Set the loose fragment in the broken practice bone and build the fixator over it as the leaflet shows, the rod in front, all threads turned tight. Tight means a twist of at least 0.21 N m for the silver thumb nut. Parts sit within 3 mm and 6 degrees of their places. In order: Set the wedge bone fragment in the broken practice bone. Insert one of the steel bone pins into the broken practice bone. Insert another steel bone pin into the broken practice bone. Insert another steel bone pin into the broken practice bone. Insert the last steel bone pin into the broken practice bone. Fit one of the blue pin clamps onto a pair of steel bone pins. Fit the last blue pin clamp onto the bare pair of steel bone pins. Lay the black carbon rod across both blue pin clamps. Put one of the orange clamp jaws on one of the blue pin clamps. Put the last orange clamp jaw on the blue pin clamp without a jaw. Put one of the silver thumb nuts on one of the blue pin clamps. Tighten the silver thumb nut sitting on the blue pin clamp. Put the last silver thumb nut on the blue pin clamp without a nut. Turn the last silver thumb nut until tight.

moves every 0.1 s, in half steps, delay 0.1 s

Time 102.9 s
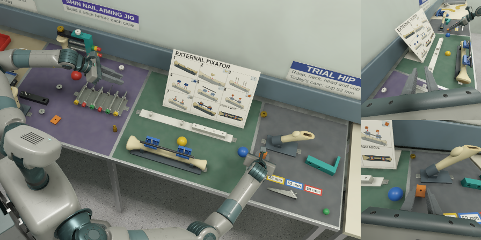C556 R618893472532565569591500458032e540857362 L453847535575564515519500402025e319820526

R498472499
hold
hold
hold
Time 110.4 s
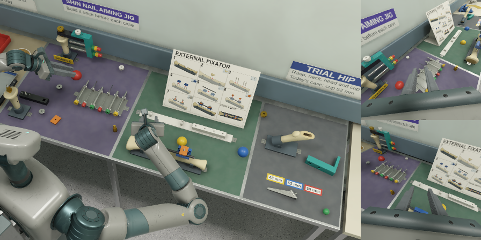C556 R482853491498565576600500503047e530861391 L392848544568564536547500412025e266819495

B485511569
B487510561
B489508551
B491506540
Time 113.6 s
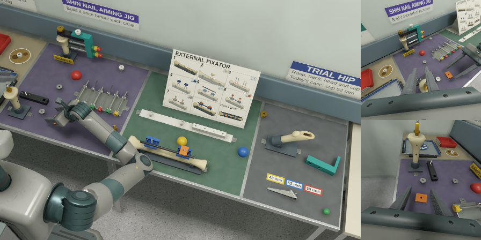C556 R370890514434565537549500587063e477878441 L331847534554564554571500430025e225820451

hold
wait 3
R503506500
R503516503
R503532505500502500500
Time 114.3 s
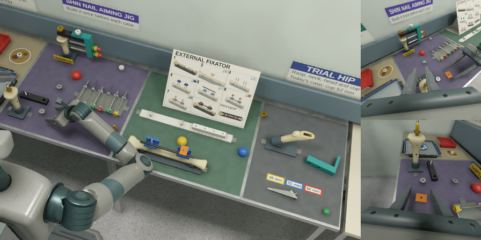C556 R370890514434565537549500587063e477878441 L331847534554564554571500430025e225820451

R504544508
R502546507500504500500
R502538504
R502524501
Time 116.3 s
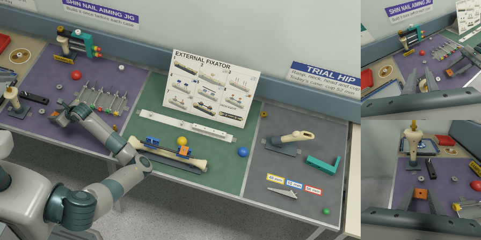C556 R370892516435565538551500586043e476879441 L331847534554564554571500430025e225820451

hold
hold
hold
R501478498
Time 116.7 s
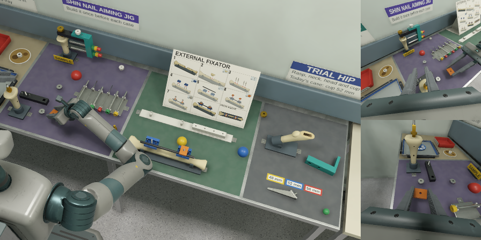C556 R370888516434565538550500586043e476877442 L331847534554564554571500430025e225820451

R501456498
R501424498
R503408497
R503410497
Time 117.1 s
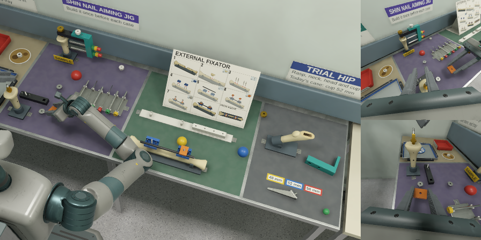C556 R370880516434565538551500586043e477874444 L331847534554564554571500430025e225820451

R503428497
R500456497
hold
R500492497
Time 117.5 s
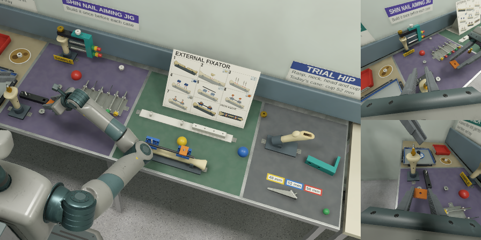C556 R370869516435565538551500586043e477867450 L331847534554564554571500430025e225820451

hold
hold
B500498500
B501490500
B503480500
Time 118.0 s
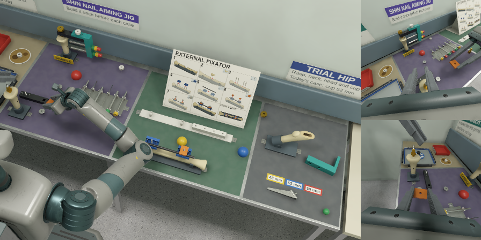C556 R370868516435565538551500586043e477866450 L331848534554564554571500430025e225820451

B504469500
B505459500
B506451500
B507445500
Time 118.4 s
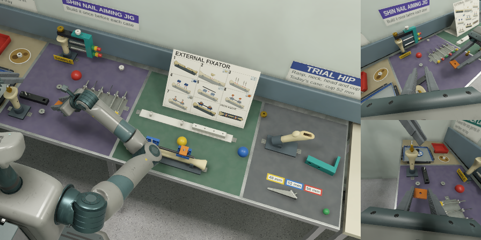C556 R382869514435565538551500586043e489866448 L344848532554564554571500429025e238820450

B508439500
B509435500
B509434500
B508434499
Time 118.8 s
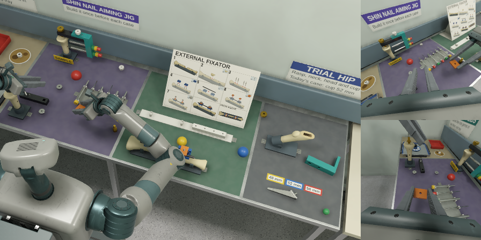C556 R408868509435565538551500586043e515866444 L369847528554564554571500430025e263820445

B508435499
B508438500
B508443500
B506449500
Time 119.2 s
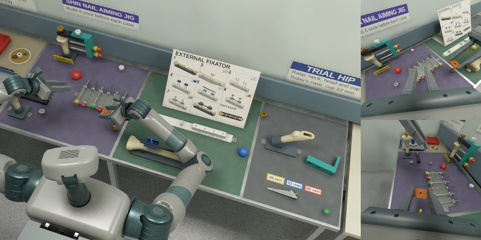C556 R437868505434565538551500586043e543866439 L398847523554564554571500430025e291820441

B505457500
B504467500
B503477500
B502487500
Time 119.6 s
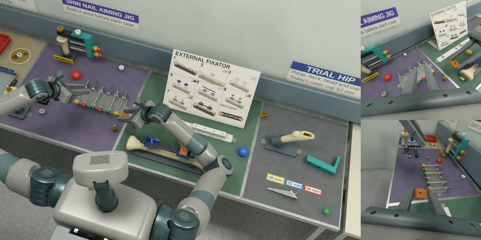C556 R456868501434565538551500586043e562866436 L417847520554564554571500430025e310820437

hold
hold
hold
hold
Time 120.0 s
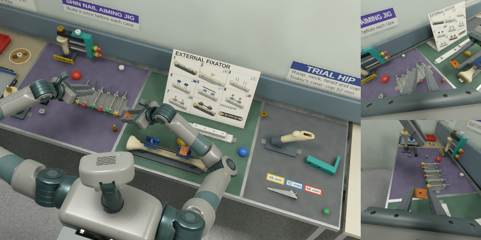C556 R459868501434565538551500586043e565866435 L420848520554564554571500430025e314820437

hold
R514488486500496500500
R525478474500492500500
R547466453500488500500 L500498497
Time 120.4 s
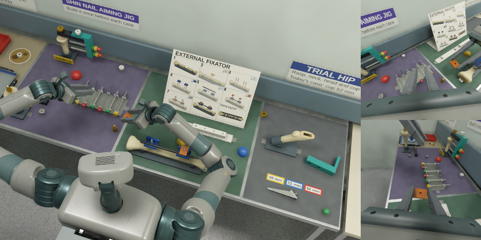C556 R459868501434565538550500587043e565866435 L420847520554564554571500429025e314820437

R569462435500484500500
R586466418500480500500
R595474410500478500500
R594492409500478500500
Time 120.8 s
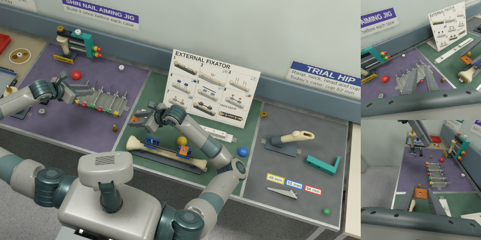C556 R469862491432565533543500590043e577863430 L420847520554564554571500429025e314820437

R587506417500480500500
R568520434500482500500
R547528453498486499500
R525526474
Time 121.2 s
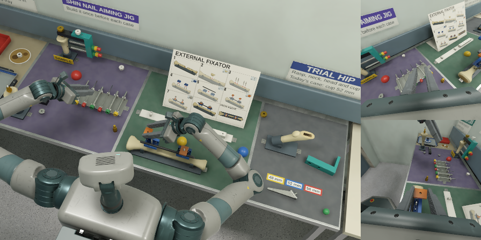C556 R485862477428565524532499595043e591863418 L420847519554564554571500429025e314820437

R510520488
R504510495
hold
hold
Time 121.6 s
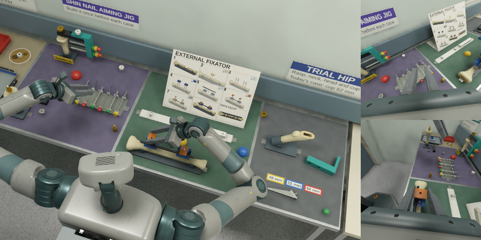C556 R488867473428566521528500596043e594865414 L420848520554564554571500430025e314820437

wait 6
R500498497
hold
hold
R501502498502498501500
R503504500
R503506500
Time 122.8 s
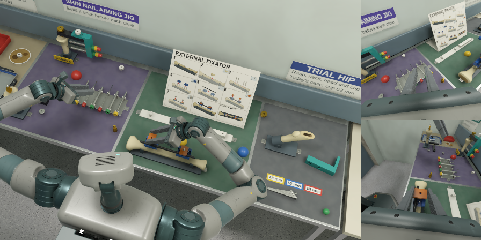C556 R488867474428566521528500596043e594865413 L420847520554564554571500429025e314820437

R503506500
R501512498
R501518498
R501522498
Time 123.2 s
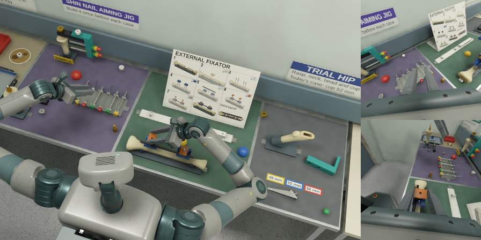C556 R488868474427565521527499596043e594866413 L420847520554564554571500429025e314820437

R501522498
R503518497
R501512496
hold
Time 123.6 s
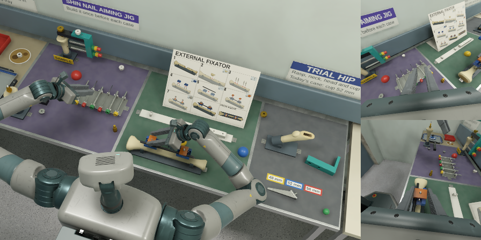C556 R488872474427565521527499596043e594868411 L420847520554564554571500429025e314820437

hold
hold
R501498498499500502515
hold
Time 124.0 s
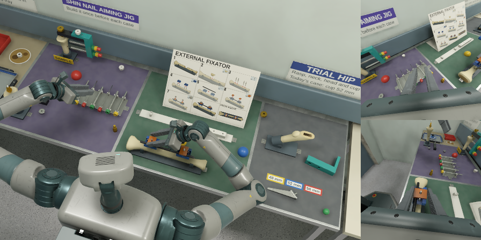C556 R488873474427565521527499596043e594869410 L420847520554564554571500429025e314820437

hold
hold
R503498497 L498498499500500500503
R504492495 L491506505499502502500
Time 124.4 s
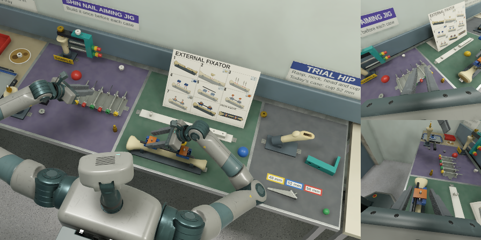C556 R488873474427565521527500596058e594869410 L420847520554564554571500429025e314820437

R507484495 L479516516497504503504
R515466494 L459534534495506506500
R528452495500504500500 L442548548492510509506
R552444494500510500500 L427558559491512511500
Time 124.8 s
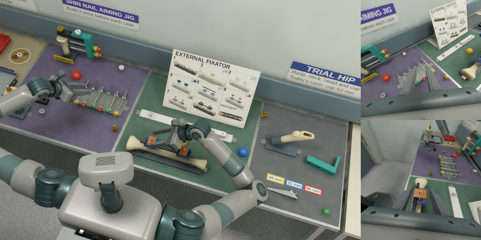C556 R489870473427565521528500596058e595868411 L415852524554567551569500428038e313820436

R575444492500520500500 L421564564490514512506
R602456493500530500500 L419566566490514512500
R617466493502538501500 L419564566491514514504
R629474495502542501500 L419564566491512514500
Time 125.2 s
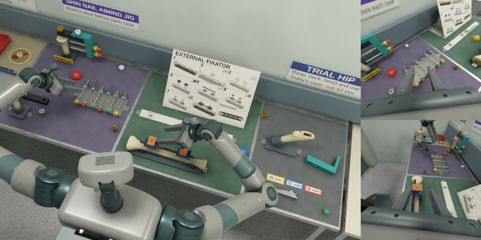C556 R503861473431565531540500591058e603861405 L401863536554573542562499422048e315822438

R632478495500544500500 L418566567490512515500
R633478496500544500500 L417566566490512515500
R633478496500544500500 L417566569492514516500
R633478496500544500500 L418564567493514515500
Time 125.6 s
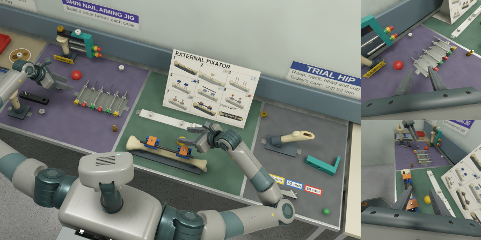C556 R527857472441565548563500577058e615856387 L386875548551580533556499417048e320828446

R634478495500544500500 L419562566494512516500
R636478493500544500500 L429556558496510515500
R636476493502544501500 L440546547495508512500
R636478493502544501500 L460530532497506510500
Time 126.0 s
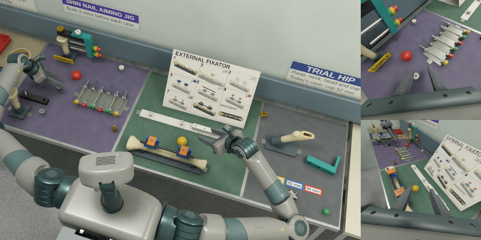C556 R551853472456565562582500557058e623848369 L372887560547585526549499413048e329834456

R634478492500544500500 L477516518
R631478492500544500500 L489504507
R624480491500542500500
R600484492501532498500
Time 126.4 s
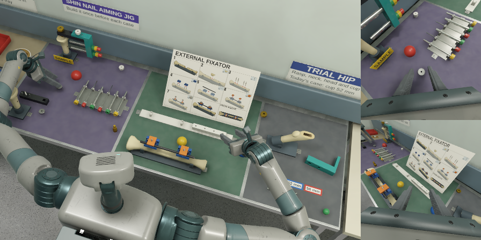C556 R577849470476564573595501530058e628836350 L368890563544586523547500412048e335835462

R570488493501522498500 L500498500
R538492495501512498500
R517496498500506500500
R504498498
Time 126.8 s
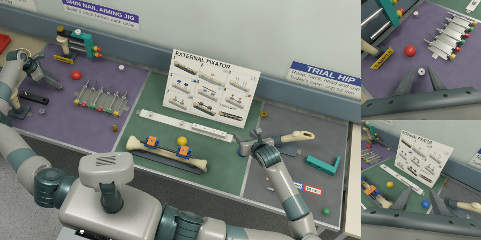C556 R586848470484564575598500521058e628832345 L368890563544587524547500412048e335835462

hold
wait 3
R497500497 L497496497
hold
hold
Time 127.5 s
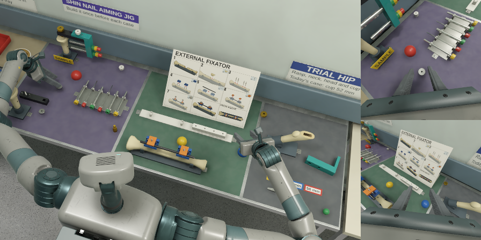C556 R586848470484564575598500521058e628832345 L368890563544587524547500412048e335835462

hold
L501506498
L503518500
L506534499
L507544501
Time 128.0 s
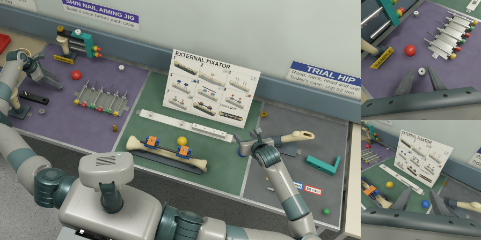C556 R586848470484564575598500521058e628833345 L368891563544587524547500412048e335835462

L508544499
L506538499
L504526498
L501514498
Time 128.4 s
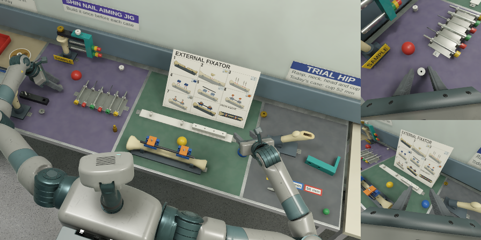C556 R586848470484564575598500521058e628833345 L369899564544587524547500412048e337838462

L500504497
hold
L500498497
L500498497500500500460
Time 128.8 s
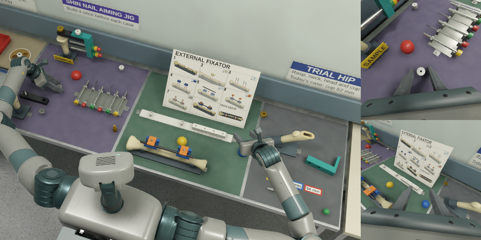C556 R586848470484564575598500521058e628833345 L369901564544587524547500412048e337839462

L500498497500500500460
L500498497500500500460
L501498498500500500490
L501490498500500500490
L501478498500500500490
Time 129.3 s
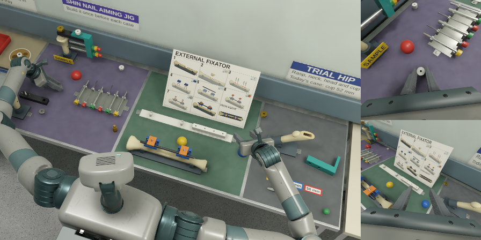C556 R586848470484564575598500521058e628833345 L369901564544587523547500412026e337839462

L500458497
L500438497
L500432497
L501440498
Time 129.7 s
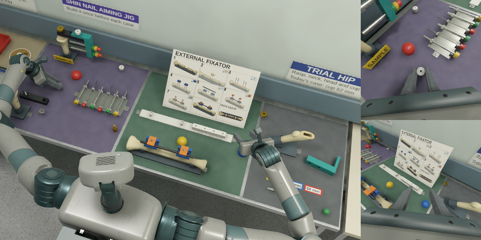C556 R586848470484564575598500521058e628833345 L369895564544587524547500412026e336837462

L501458498
hold
hold
hold
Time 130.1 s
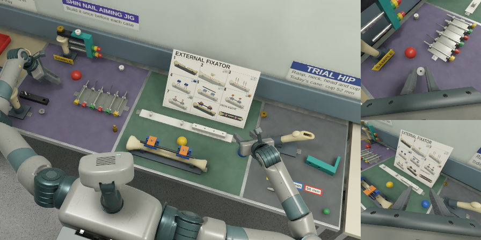C556 R586848470484564575598500521058e628833345 L369887564544587523547500412026e335834463

hold
L517490486
L537484474
L565474456
L587470442
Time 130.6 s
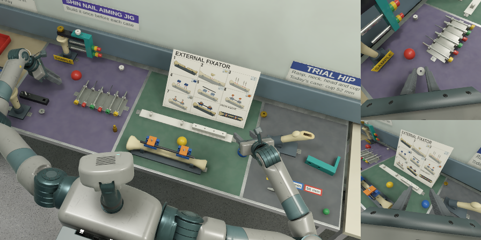C556 R586848470484564575598500521058e628833345 L372886562544587524547500412026e334834461

L603468432e474488475
L610468427
L611470426
L613472427
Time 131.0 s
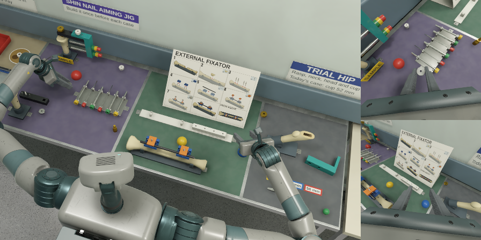C556 R586848470484564575598500521058e628833345 L388882551543587524547501412026e328832456

L614476426
L614476426
L614476426
L611476426
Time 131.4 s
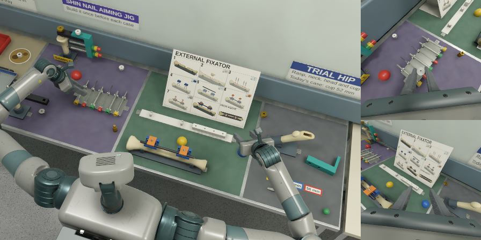C556 R586848470484564575598500521058e628833345 L408877538543587524547501412026e328831455

L611478426
L611480426
L613480427
L613480427e550506547
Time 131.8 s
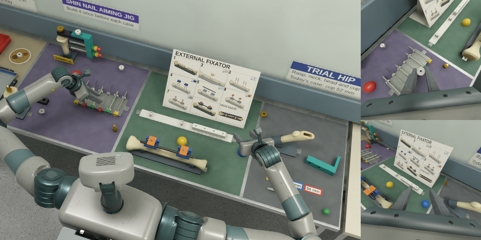C556 R586848470484564575598500521058e628833345 L428874525544587524547500412026e332833460

L613480427e559506551
L611482426e569510555
R500498497 L611482426
L611482426
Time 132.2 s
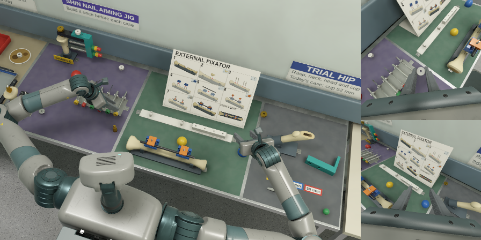C556 R586848470484564575598500521058e628833345 L449871513544587524547500412026e342834468

L611482426
L611482426
L611482426
L611484426
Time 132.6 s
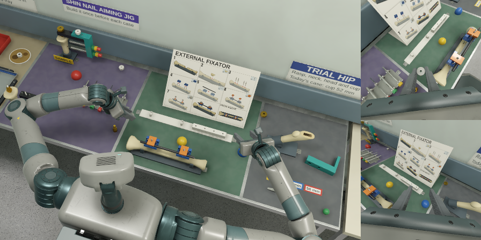C556 R586848470484564575598500521058e628833345 L468868500544587524547500412026e359837479

L611484426
L611486426e637498541
L611486426e641494534
L611486426e644490526
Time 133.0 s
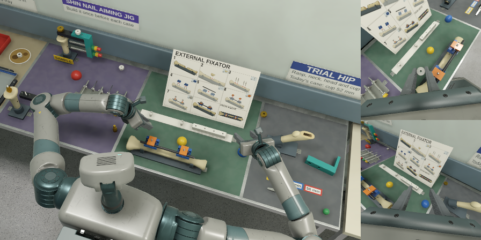C556 R586848470484564575598500521058e628832345 L491865485544587524547500412026e388837489

L611488426
L611490426
L607496428
L600500432
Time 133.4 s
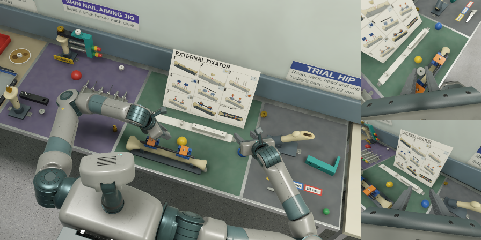C556 R586848470484564575598500521058e628833345 L509864474544587523547500412026e408836491

L580508444
L557514459
L530516476
L512514489
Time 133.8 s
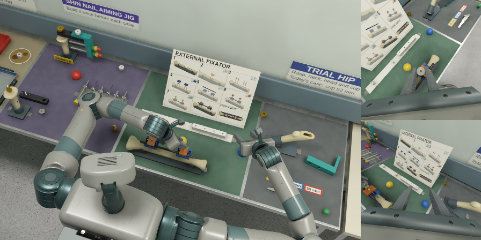C556 R586848470484564575598501521058e628833345 L525865464544587524547500412026e428837489

L501508496
hold
hold
hold
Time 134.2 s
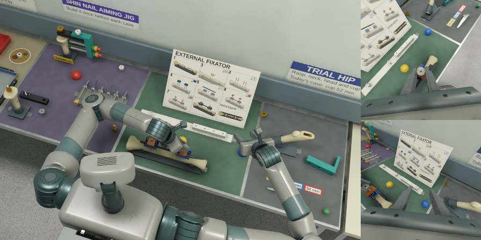C556 R586848470484564575598501521058e628833345 L526867462544587523547500412026e430838489

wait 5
L496498499
hold
hold
hold
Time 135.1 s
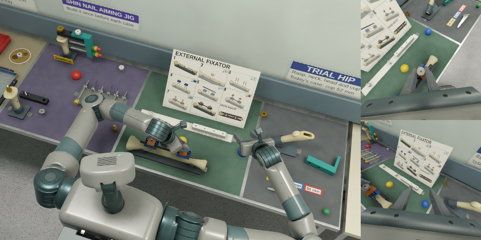C556 R586848470484564575598501521058e628833345 L526867462544587523547500412026e429838489

L497500500
L496502502
L496504502
L497506500
L498510499
